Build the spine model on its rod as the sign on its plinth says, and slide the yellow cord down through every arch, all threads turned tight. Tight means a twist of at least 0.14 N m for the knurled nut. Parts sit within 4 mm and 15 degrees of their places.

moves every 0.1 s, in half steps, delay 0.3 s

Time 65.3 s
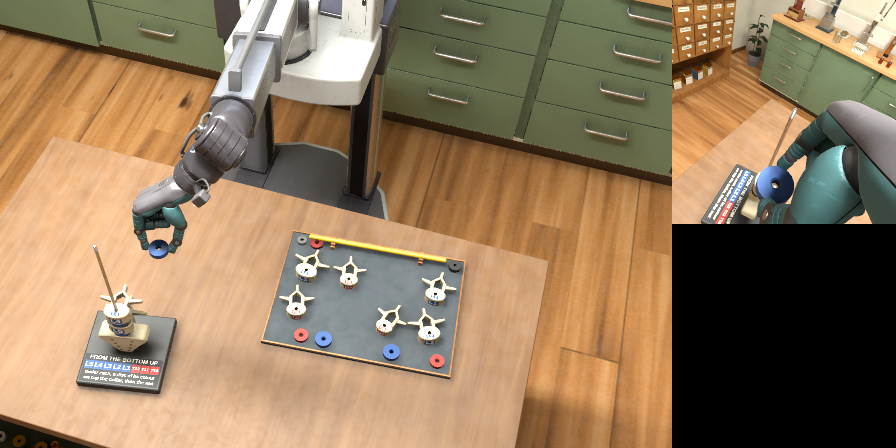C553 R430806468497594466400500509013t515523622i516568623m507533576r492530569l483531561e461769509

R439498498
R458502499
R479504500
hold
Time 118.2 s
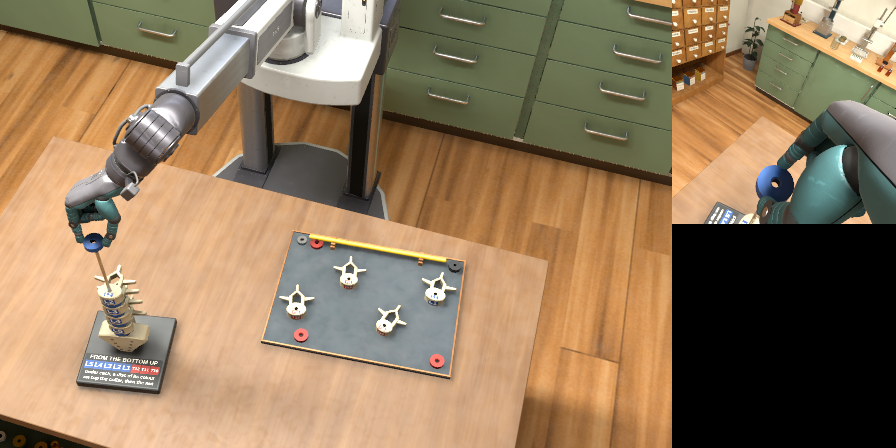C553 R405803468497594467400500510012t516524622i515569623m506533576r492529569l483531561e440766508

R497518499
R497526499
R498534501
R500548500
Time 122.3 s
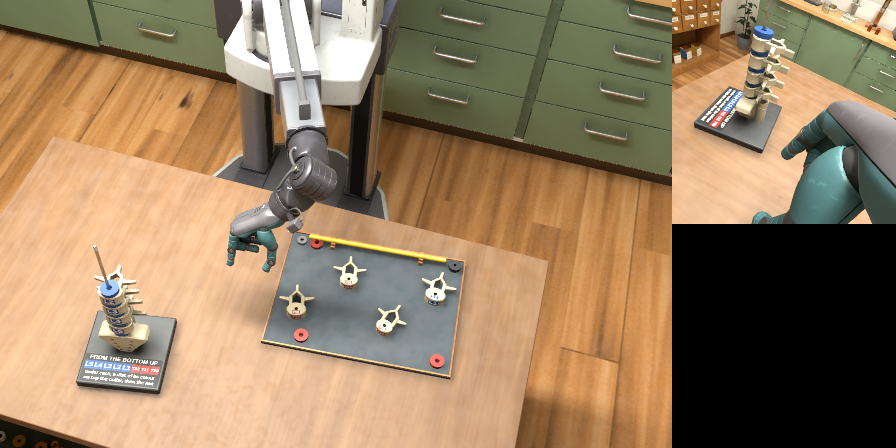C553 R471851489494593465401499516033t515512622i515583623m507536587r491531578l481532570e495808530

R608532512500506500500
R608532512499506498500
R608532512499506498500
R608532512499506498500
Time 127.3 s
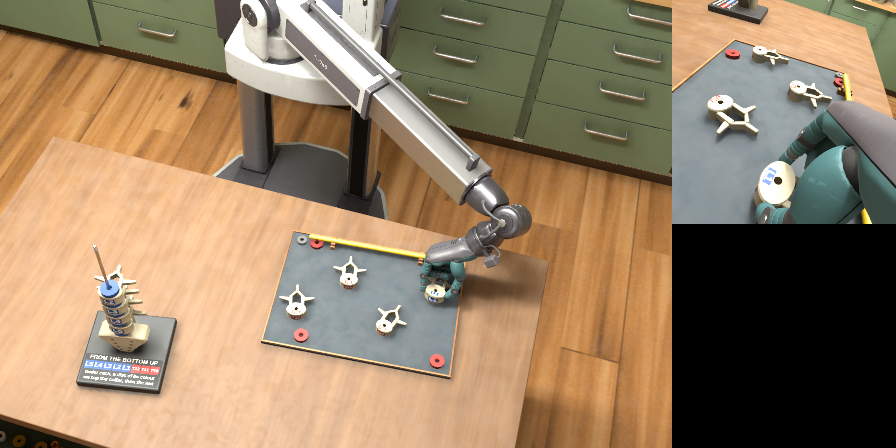C553 R565888500487592463405500532019t515519622i515573623m507533580r492530573l483531564e581841532

R423418482500498500500m500499496r500499496l500500498
R417426480t500513497m500499496r500500496l500500498
R416430481501496502500
R411434481501496502500m500500497r500500497
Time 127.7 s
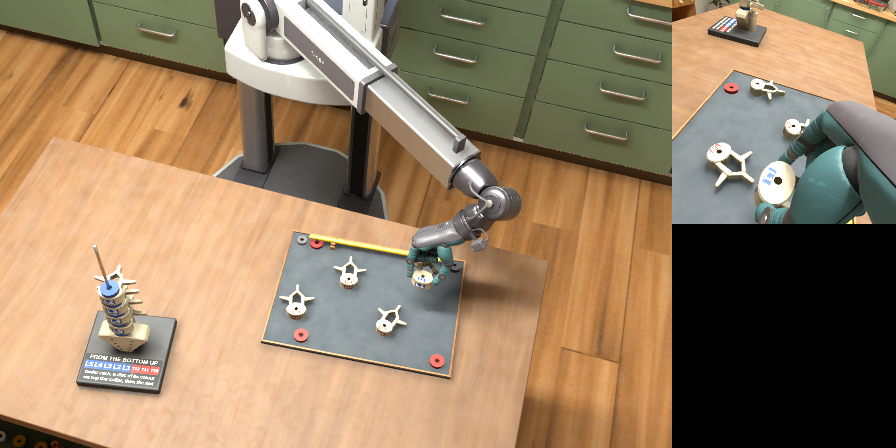C553 R554871498488592463405500532019t515519622i515573623m507532576r492529569l484531559e572826531

R409436481500496500500
R406440480500496500500i502487499m500501498r500500497
R405440478501496502500
R405442478501496502500
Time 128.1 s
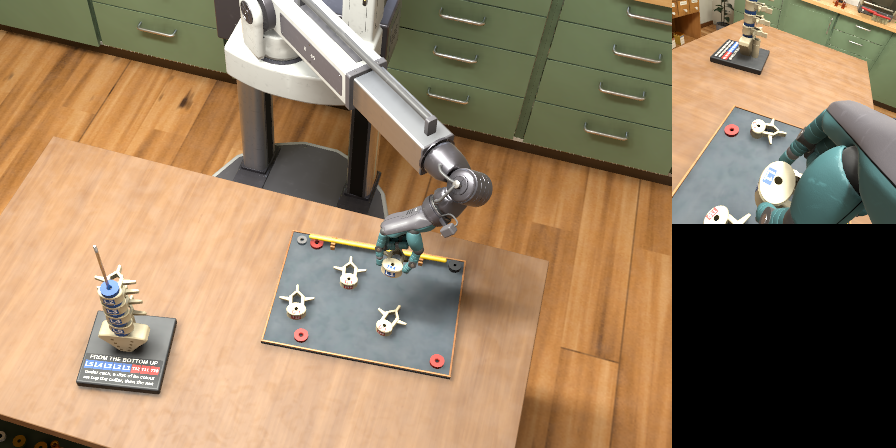C553 R537856495489592463404500529018t515519622i515573623m507531572r492528566l484531557e556813529

R405444478500494500500
R403446479500494500500
R403448479501494502500
R403448479501494502500
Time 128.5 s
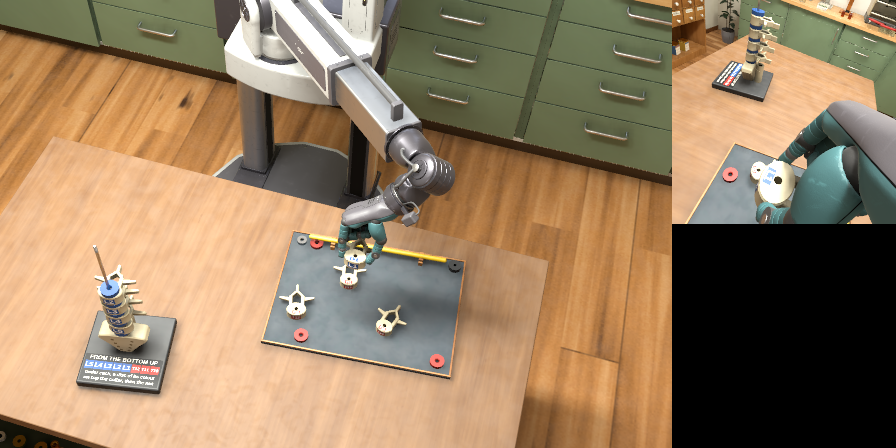C553 R518844491490593464404500526018t515520622i516574623m507532570r492528565l483531556e539802527

R401450480
R400450478500496500500
R400450478500494500500
R400452478500494500500
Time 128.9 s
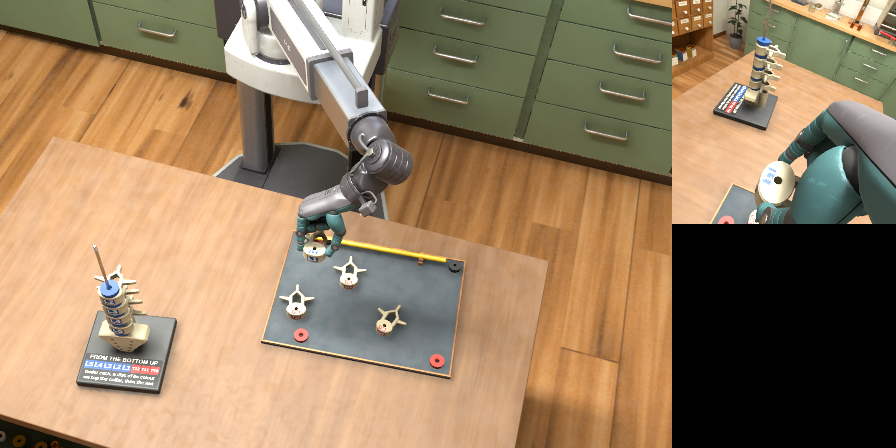C553 R498833487492593464402500522018t515520622i516574623m507532570r492528565l483531556e521793525

R400452478499494503500
R399454476499494503500
R399454479500496500500
R399456479500496500500
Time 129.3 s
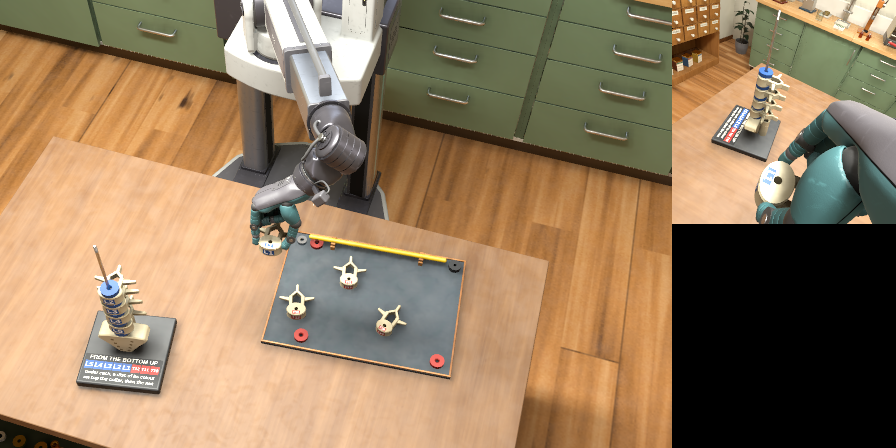C553 R477822483494593464402501518018t515520622i516574623m507532570r492528565l483531556e503784522

R398456477500496500500
R398458477501496502500
R396460478501496502500
R395462477498496501500
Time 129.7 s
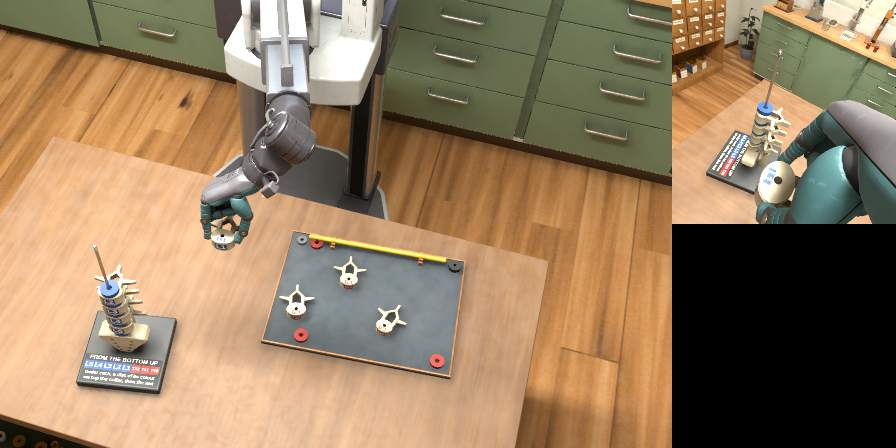C553 R456813478496593464401501514018t515520622i516574623m507532570r492528565l483531556e485775519

R393466478
R393472478500498500500
R396476478
R406484480
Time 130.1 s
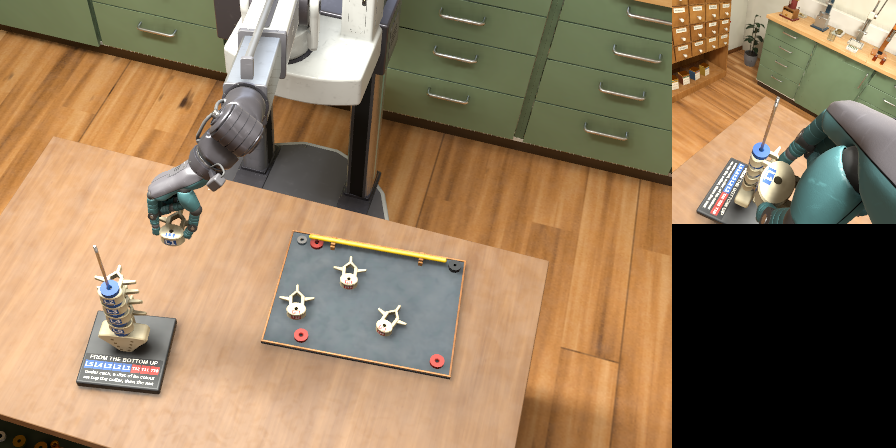C553 R435804474496593465401500511018t515520622i516574623m507532570r492528565l483531556e466768515

R421492483t502512498i501487498r500501498
R442498487
R461502492
R479502496
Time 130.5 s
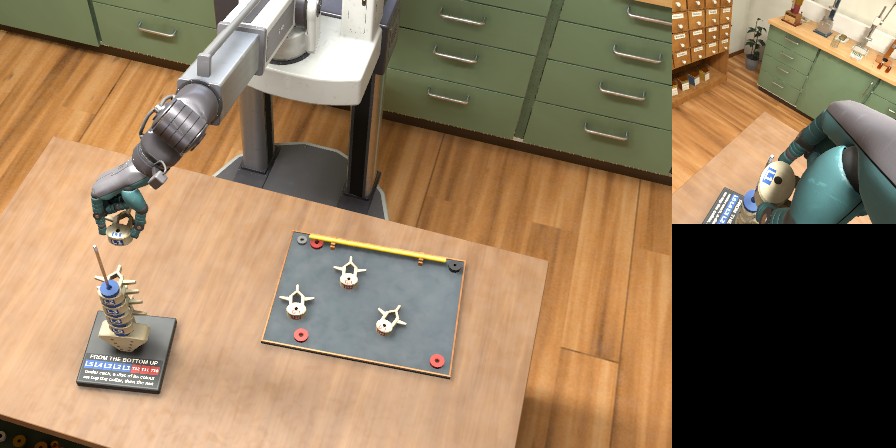C553 R414799470497594465400501510018t515520622i516574623m507532570r492528565l483531556e447763511

hold
hold
hold
hold
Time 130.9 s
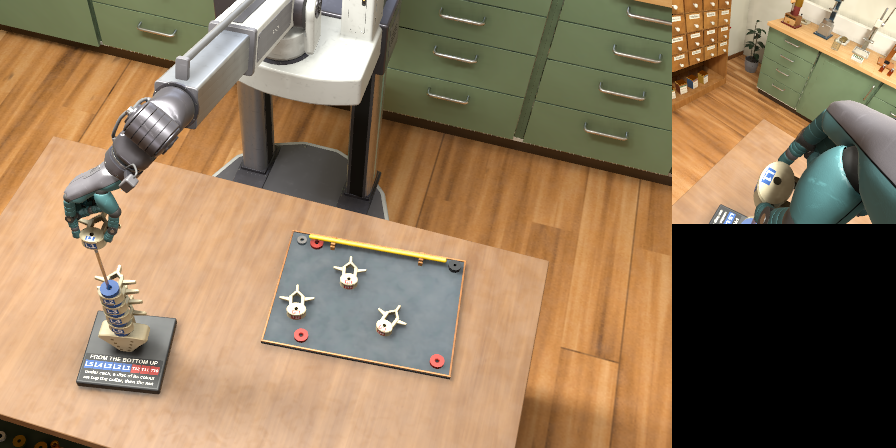C553 R405799468497593464400500510019t516519622i515573623m507532570r492529564l483531556e440763509

R497506499500490504500
R497512499501484506500t500514497
R497512499500488504500
R497510499
R497510499
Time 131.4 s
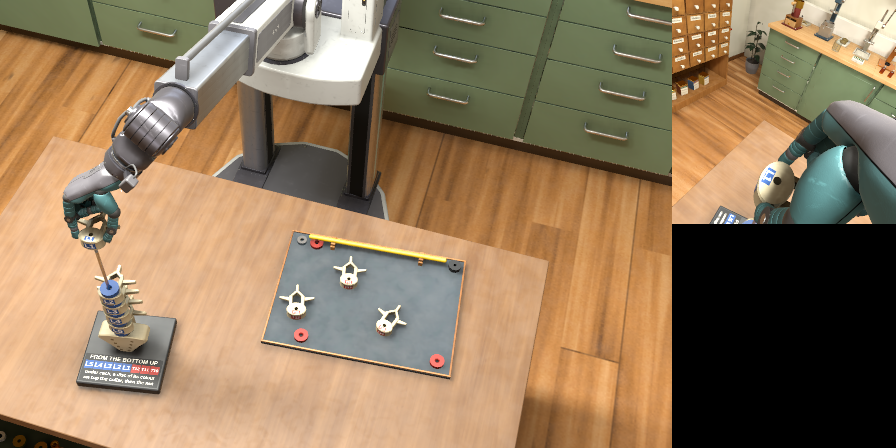C553 R405800468497593464400499507019t516519622i515573623m507532570r492529564l483531556e440763509

R498512501
R498514501
R498516501
R497522499
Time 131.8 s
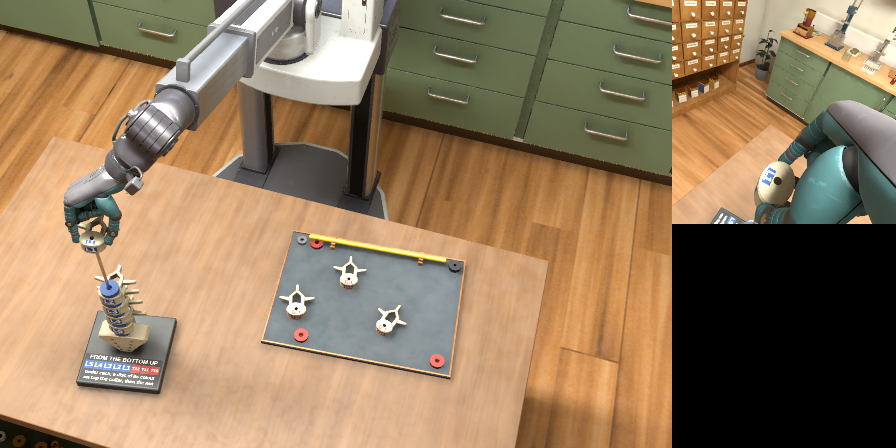C553 R405802467497593464400497502019t515519622i515573623m507532570r492529564l483531556e440766511

R497532499
R497546499
R497560499t500513497
R498572501
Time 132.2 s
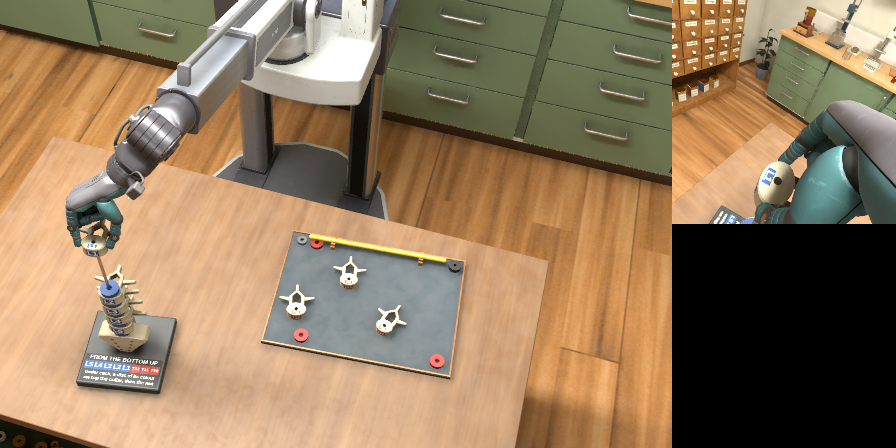C553 R405806468497593464400497502019t515519622i515573623m507532570r492529564l483531556e440769511

R498580501
R497576499
R497566499
R498554501
